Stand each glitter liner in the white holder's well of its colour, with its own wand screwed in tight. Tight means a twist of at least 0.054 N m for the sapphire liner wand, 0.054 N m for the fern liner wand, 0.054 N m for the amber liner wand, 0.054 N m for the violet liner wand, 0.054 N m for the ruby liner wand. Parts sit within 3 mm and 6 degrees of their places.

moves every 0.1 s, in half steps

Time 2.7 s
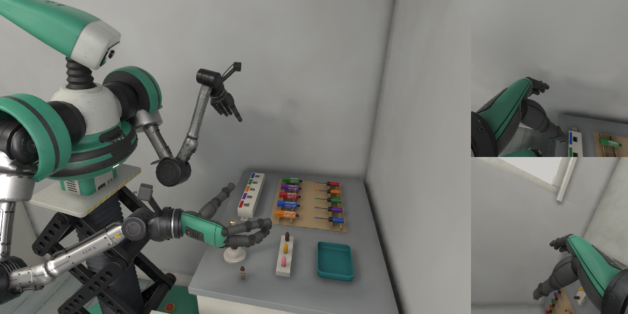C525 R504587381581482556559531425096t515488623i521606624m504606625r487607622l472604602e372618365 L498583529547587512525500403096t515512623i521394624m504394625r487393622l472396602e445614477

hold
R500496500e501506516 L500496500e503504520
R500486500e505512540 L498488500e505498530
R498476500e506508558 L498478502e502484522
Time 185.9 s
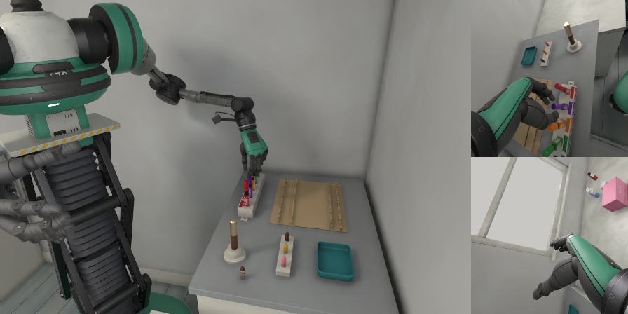C525 R445543334597482515520531407096t515488623i521606624m504606625r487607622l472604602e344583409 L508617481489598517447480583024t517472624i524433625m506434625r490461562l478461556e437559542

L498476486495386495500r500500502l500500503e431552467
L496482474499384496500t499501500r500500502e447560442
L493494461502382500500r500500502
L492498453502382502500t499499500i500502500m500501500r500499503l501501501
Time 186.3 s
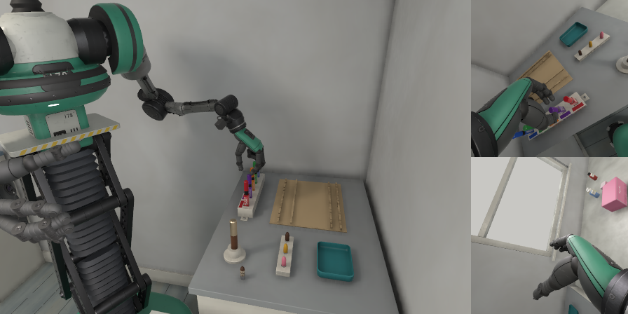C525 R445543334597482515519531407096t515488623i521606624m504606625r487607622l472604602e344583409 L507614475483598503403482519025t515473624i524433625m506434625r490461564l478461559e426571532

L492504455501384506500t500496499r500499502
L493508463500388510500t500499500i500501500
L496516476498396513500t500495499i500502499m500502499r500499500
L498522488496410513500t500501501i500499500m500500501e521514433
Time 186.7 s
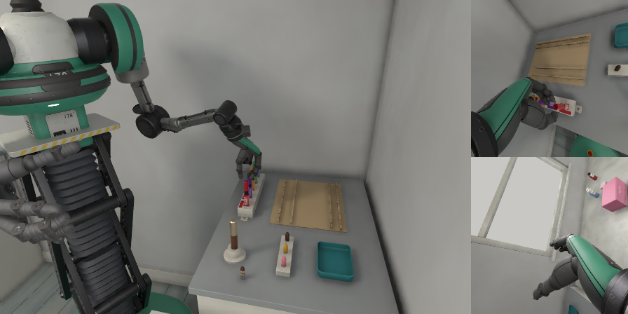C525 R445543334597482514519531407096t515488623i521606624m504606625r487607622l472604602e344583409 L506616469480597486419476447019t515470624i524436625m506435624r490460566l479461559e425581510

L499528496497442509500t500497500i500502500m500501500e518502475
L502526502501474504500t501493498i499504499m500503499r500500497l500500498
L500522500t500501500i500499500m501500500r500500501l500500501
L500512500i500498501m500499501r500500501l500500501
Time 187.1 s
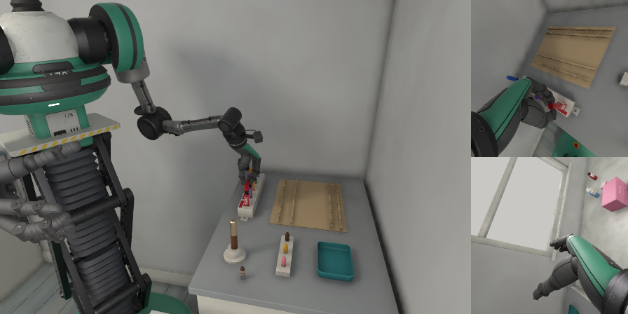C525 R445543334597482515519531407096t515488623i521606624m504606625r487607622l472604602e344583409 L506621468480596481431473433016t516467623i523437625m506436624r490460565l479461559e427581507

L498506500t499506501i501497501
L500502500
hold
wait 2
L500498498500508500500t500496501i500505500m500505500
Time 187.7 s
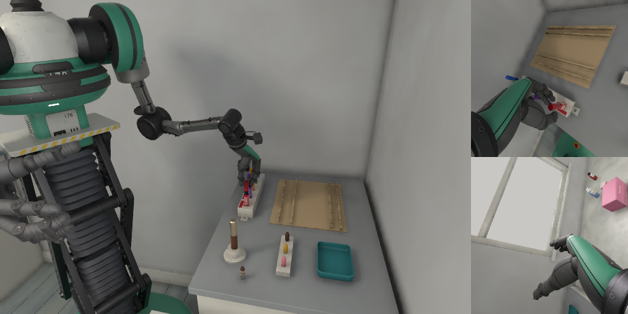C525 R445543334597482515520531407096t515488623i521606624m504606625r487607622l472604602e344583409 L506622468480596482430473434022t515472624i524435625m506435626r490460566l479461560e427581507

L500498498500518500500
L500500498500532500500t500495500i500505500m500506500
L500502500500542500500t500496499i499502499m500502499
L500502500500556500500t501488496i499506498m500506497r500500498l500499498
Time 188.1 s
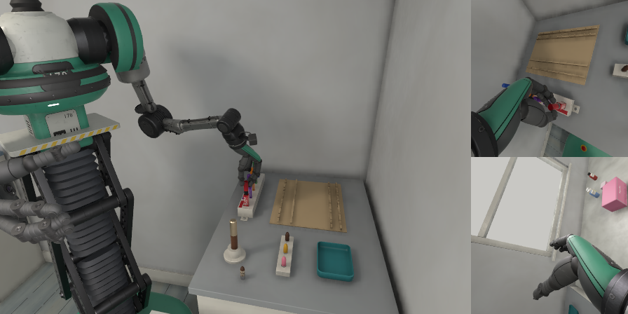C525 R445543334597482515520531407096t515488623i521606624m504606625r487607622l472604602e344583409 L506622468477596486419473448012t515467625i524440625m506441626r490460566l479461560e427580511

L500502498498568500500t501483494i498508497m500508496r500500497l501500497
L499502496498586500500t502481493i498510497m500510496
L499502496498602500500t501480493i498510497m500511496r500500497l501500497e526464577
L497502496498616500500r500500497
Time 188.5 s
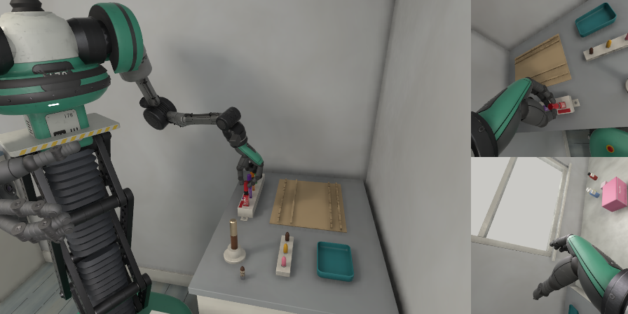C525 R445543334597482515520531407096t515488623i521606624m504606625r487607622l472604602e344583409 L506622468473596501404473502009t516465624i523441625m506441625r490460563l479461557e431575523

L497502496498622500500t500481493m499509496l500500497
L495502497498624502500t500483494i499508497m499508496r500500497l500500498
L496502499498624502500t499485495i499507498m499507497l500500498
L494502501498624502500t499487496m500506497r500500497l500499498
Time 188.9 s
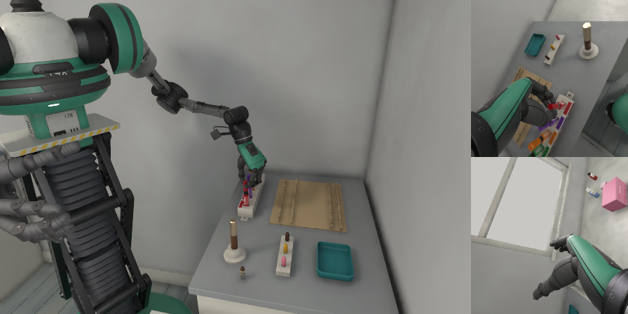C525 R445543334597482515520531407096t515488623i521606624m504606625r487607622l472604602e344583409 L505622468483596522439472574009t516465624i524442625m506442625r491460560l479461554e441564535

L494502501498614502500t499490497i499505498m500504498
L496502503498574502500t500497499i500502499m500502499r500500501l500500501
L500500502498524500500t501500500i500499500m500499500
L500500502498458500500t500501500i500499500e475518496
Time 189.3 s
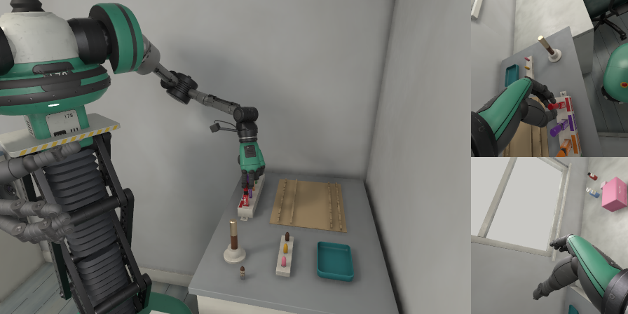C525 R445543334597482515519531407096t515488623i521606624m504606625r487607622l472604602e344583409 L505622468496596527485473595010t516467624i524441625m505442625r491460559l479460554e449558537

L502500502498406500500t500502500i500498500m500497500
L502500502498380500500t500502500i500497500m500497500
L503500504500374498500t500504500i500496500m500496500e433556465
L503500504500372498500t500503500i500496500m500496500r500500502l500500501
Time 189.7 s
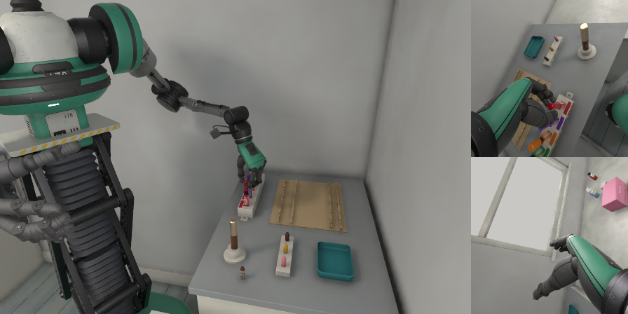C525 R445543334597482515520531407096t515488623i521606624m504606625r487607622l472604602e344583409 L505622468480596517426474562016t516469624i524438625m505438625r491460560l479461554e438566534

L504500501502370498500l500501503
L504498501502370500500m501498500l500500504
L502498502502372502500t499497500i500502500m501502500r499500505l500500504
L500500502500374502500t499495500i500504500m501504500
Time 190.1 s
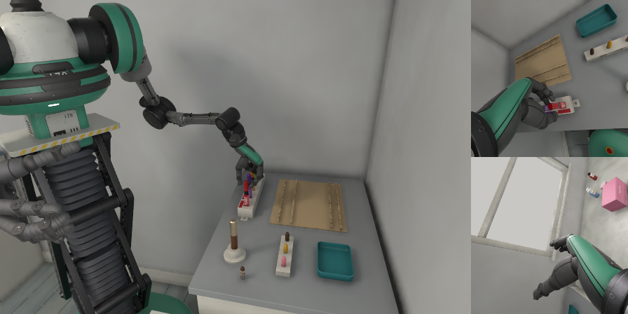C525 R445543334597482515519531407096t515488623i521606624m504606625r487607622l472604602e344583409 L506622468474596494405474481020t516471624i524436625m506435625r490460563l478461558e428577519

L498500502500382502500
L498500500502422502500t500496500i500504500m500504500
L500498500502476500500t500497499i499501500m500501500
L502500500502542500500t502486495i498506498m499506497r500499498l501500499
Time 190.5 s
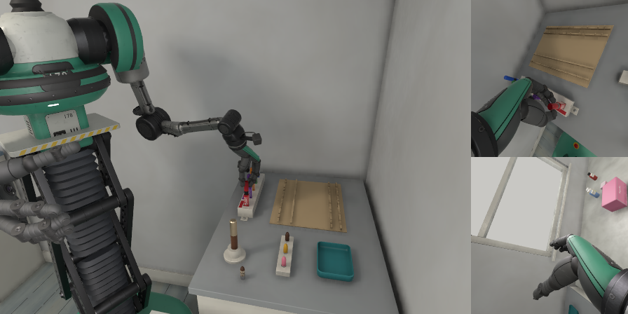C525 R445543334597482515519531407096t515488623i521606624m504606625r487607622l472604602e344583409 L506622468480596481429473435012t515466624i524440625m507439625r490460566l478461559e426581507

L502500500502590500500t503476490i498511496m499510495r500500497l501500497e513478575
L500500498500618500500t503476490m499511495
L499498496500626500500i498512496m500512495r500500497
L497498494498626502500t502479491m500510495r500500497l501499498
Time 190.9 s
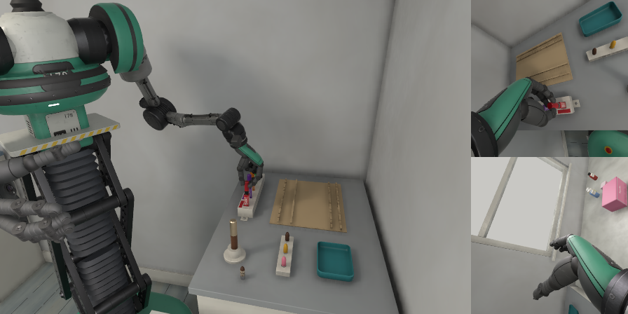C525 R445543334597482515520531407096t515488623i521606624m504606625r487607622l472604602e344583409 L506622468473596500404473499008t516463623i524440625m506441624r490460563l479461557e430576522

L497498494498626502500t501480492m500509496l501499498
L495500497498628502500t500481493i498512496r500500497l500500498
L496500499498628500500t500483493i498511496m500508496l500500498
L496500499498626500500t500484494i498510496m500507497r500499497l500500498
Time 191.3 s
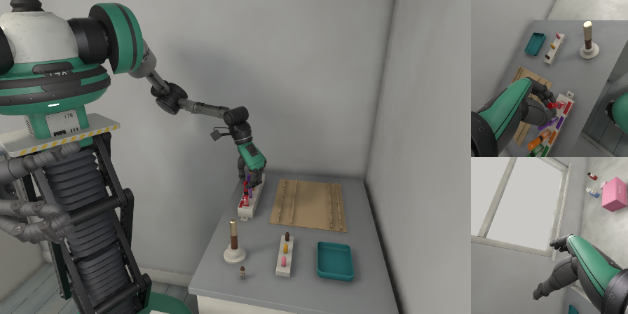C525 R445543334597482515520531407096t515488623i521606624m504606625r487607622l472604602e344583409 L505623468483596522438472573008t516463623i524440625m506441624r490460560l479460554e441565535

L496498501498616502500t500488496i498507498m500505498r500500498
L498498500498576502500t500496499i500502500m500502500r500500501l500500501
L498498500498524502500t500501500i500499500m500499500
L500500500498458500500t500501500i500499500
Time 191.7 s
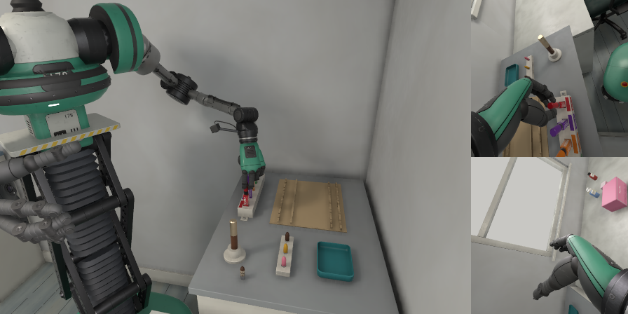C525 R445543334597482515519531407096t515488623i521606624m504606625r487607622l472604602e344583409 L505623468496596527485472595010t516465624i524439626m506441625r490460560l478460554e449558537

L502500502498408500500t500502500i500498500m500497500e448534495
L502498502498380498500t500502500i500498500m500497500
L502498502498374498500t500503500i500496500m500496500
L502500502500372498500t500503500i500498500e436558448
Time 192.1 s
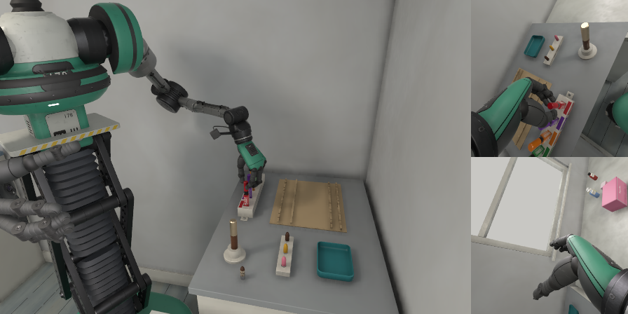C525 R445543334597482515520531407096t515488623i521606624m504606625r487607622l472604602e344583409 L505622468480597516425474561015t515467624i524436625m506437624r490460560l478460554e438566534

L502500502502372498500t500504500r500500502l501501502
L502498502502372500500m500499501r500499503l501501504
L502498502502372500500t500498501i499503500m501501501r500500506l501501505
L500498502500374502500t500496501i499505500m501504501
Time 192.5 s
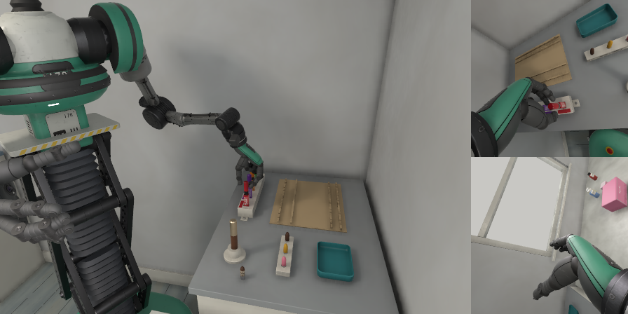C525 R445543334597482515519531407096t515488623i521606624m504606625r487607622l472604602e344583409 L506622468474597494405474481020t515470624i524435625m506435625r490460563l479461558e428577519

L498500502500382502500t500496500i500505500m500505500l500500502
L498500500502424502500i500501500m500501500
Lt500491498i500504499m500504499r500500499l500500499
Lt501485495i499507497m500507497r500500497l500500497
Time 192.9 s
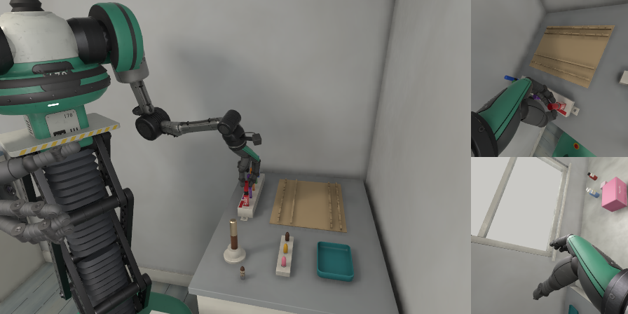C525 R445543334597482514519531407096t515488623i521606624m504606625r487607622l472604602e344583409 L506623468481596481430473434012t515466624i524439625m506439625r490460566l479461560e426581506

L500500502500500500500t502479492i498511496m499510495l501500497
Lt502481493i498509497r500500497
Lt502483494r500500497l501499497
L500498498t502484494
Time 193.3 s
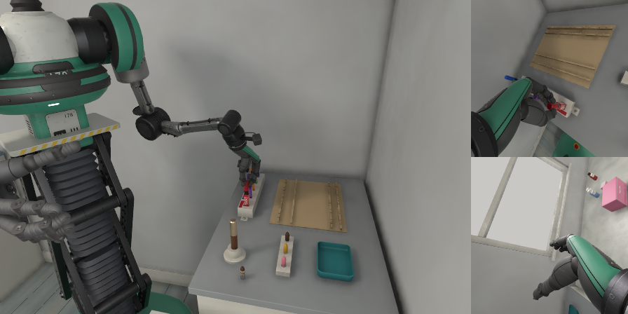C525 R445543334597482515520531407096t515488623i521606624m504606625r487607622l472604602e344583409 L506623469481596481430473434009t515464624i523441625m506439625r490460562l479461556e426581506

Lm500509496r500500497
Lt502485495i499508498r500500497l500500498
L500498498l500500498
Lt502486495i499507498m500508497r500499497l500500498
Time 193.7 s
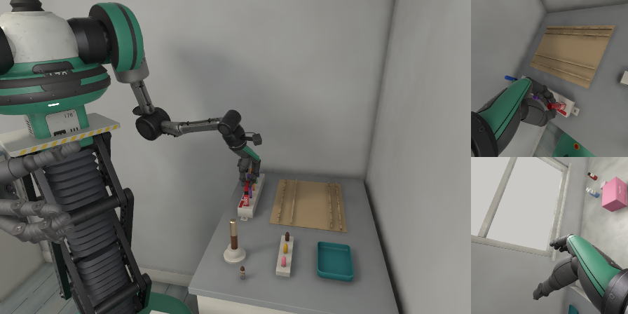C525 R445543334597482515520531407096t515488623i521606624m504606625r487607622l472604602e344583409 L506622468481596482430473434009t515464624i524441625m506439625r490460559l479460553e426581506

Ll500499498
Lt502488496i499506498m500507497
Lt501489497i499505498r499499499
Lt501490497m500506498l500499499
L500500500500524500500t501491497r499499499
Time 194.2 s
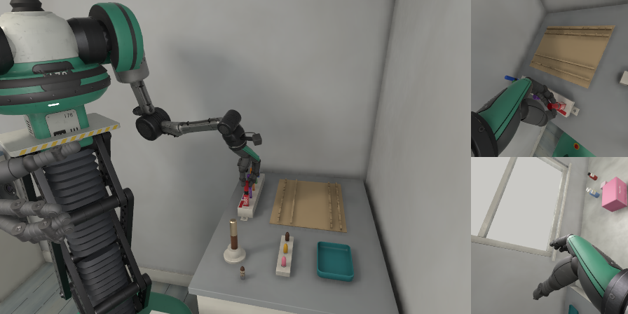C525 R445543334597482515520531407096t515488623i521606624m504606625r487607622l472604602e344583409 L506622468481596482430473434009t515464624i524441625m506440625r490459557l478459551e426581506

L502500498500570500500i499504499m500505498r500498499e510486559
L501500496500608502500
L499500496498624502500
L497498496498626500500i499505498
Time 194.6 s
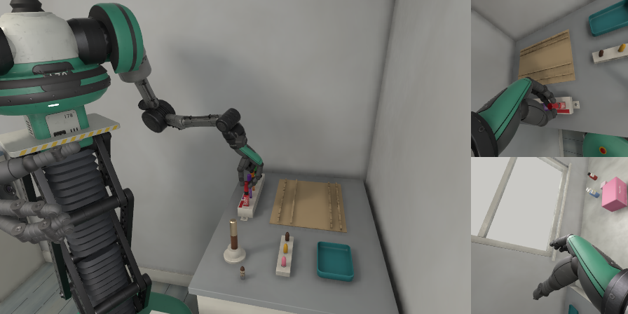C525 R445543334597482515520531407096t515488623i521606624m504606625r487607622l472604602e344583409 L506622468473596498405473488010t516465624i524440625m506440625r490457556l478458551e430577520

L497498496498626500500
L497498496498626500500
L496500499498628502500
L496500499498626502500t500488496i498506498m500505498
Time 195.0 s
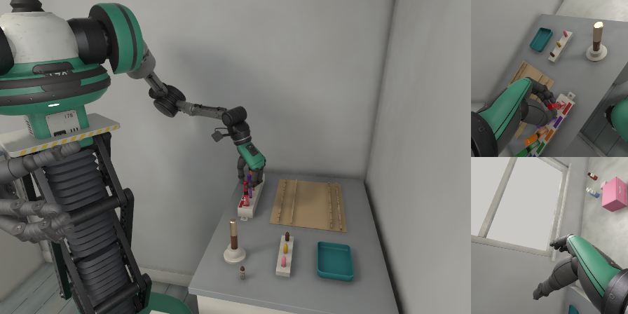C525 R445543334597482515520531407096t515488623i521606624m504606625r487607622l472604602e344583409 L505622468481596520430472566010t516465624i524441625m506440625r490457556l478458551e439567533

L496500501498624502500m500506498
L498500500498598500500t500494498i499503499m500503499
L498498502498554500500t500501500i501500500m501500500
L498498500498492502500i501499500m500499500
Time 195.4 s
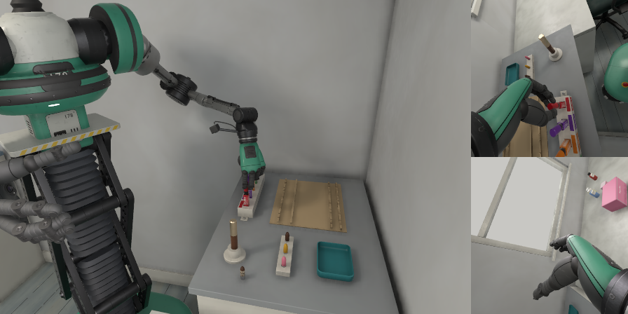C525 R445543334597482515519531407096t515488623i521606624m504606625r487607622l472604602e344583409 L505623468497596528486472595011t516465624i524440625m506440625r490457556l478458551e449559537

L500500502498430500500t500502500i500498500m500498500
L502500502498390498500t500502500i500498500m499497500e439542488
L504498501498374498500t500503500i500497500m500497500
L504498501498372498500t500504500i500497500m500497500
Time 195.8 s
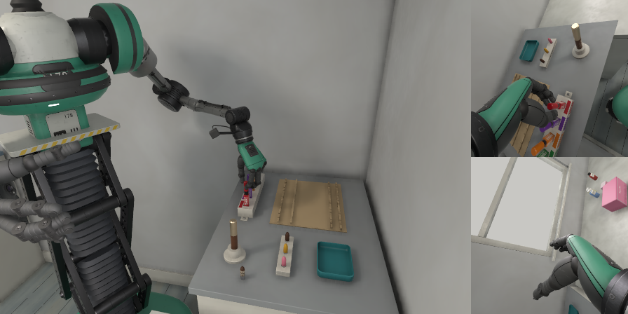C525 R445543334597482515520531407096t515488623i521606624m504606625r487607622l472604602e344583409 L505622468481596519433473569016t516468624i524438625m506437625r490457556l478458551e439566535

L502500502500372498500r500501502l500501501
L503500504502372500500t499502500r500502506l500502505
L502500502502372500500r500502505l500501504
L502498502502374500500t499495500i500504500m500505500r500502508l501501508
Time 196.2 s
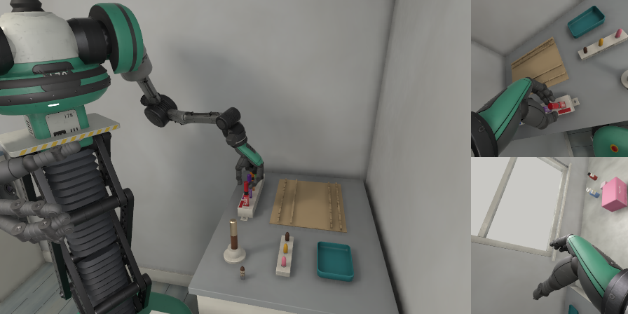C525 R445543334597482515519531407096t515488623i521606624m504606625r487607622l472604602e344583409 L506623468474596497404474491021t515471624i524435625m506435625r490459560l478460554e429576522

L500498502502376502500l501501505
L498498502502402502500t500495500i500504500m500505500r500500504
L498500500502448502500i499501500m500501500
L500500500502510500500t501487496i499506498m500506497r500499499l500500499
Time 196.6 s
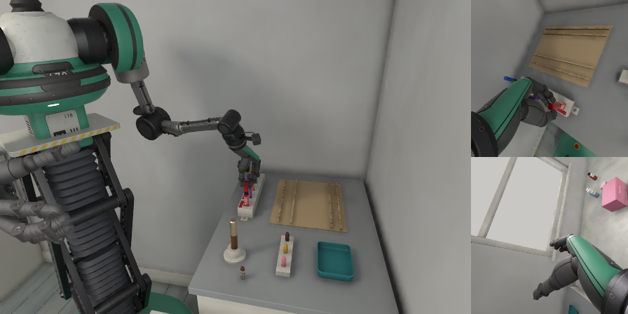C525 R445543334597482514519531407096t515488623i521606624m504606625r487607622l472604602e344583409 L506622468481596481430473434012t515467625i524439625m506440625r490460566l479461559e426581507

L502500498500570500500t503478491i498510496m500510495r500500497l501500497
L502500498500608500500t502478491i498511496m500511495
L501500496500622500500r500500497e526462593
L499500494500626500500t501481493i498510497r500500497l501500497
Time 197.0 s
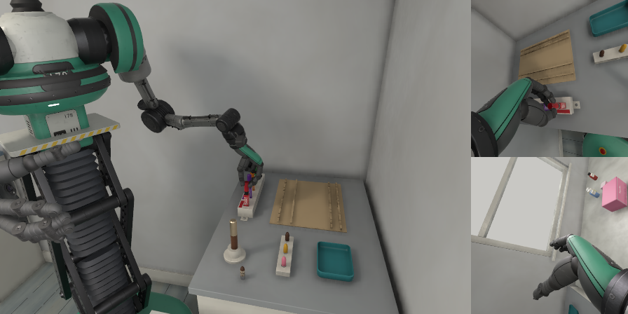C525 R445543334597482515520531407096t515488623i521606624m504606625r487607622l472604602e344583409 L506623468474596497404473487009t516464624i524440625m507440625r490460563l479461557e429577520

L497500494498628502500t500482493
L495500497498628502500t500483493i498509497m499511495r500500497
L495500497498628502500t500484494m499510496r500500497l500500498
L496500499498626502500t500485495i499507498
